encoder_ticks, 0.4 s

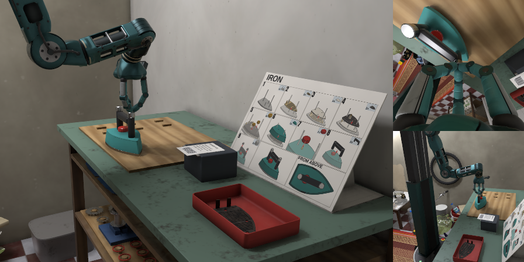R joints -13 10 97 42 -109 93, 400 144 152, 1 1 -100, 39 -92 0, 2, tips 0 -12 152, 8 4 150, -7 4 150. Torso joints 833. Base. Camera 238 -1181 440, 26 93 -26, 96 -27 1
1905,2163,3147,2530,808,3102,2,0,-12,152,8,4,150,-7,4,150,833,0,0,2048

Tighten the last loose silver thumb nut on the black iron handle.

1862,2056,3264,2359,1153,3600,16,0,-15,153,15,8,154,-16,9,154,832,0,0,2048
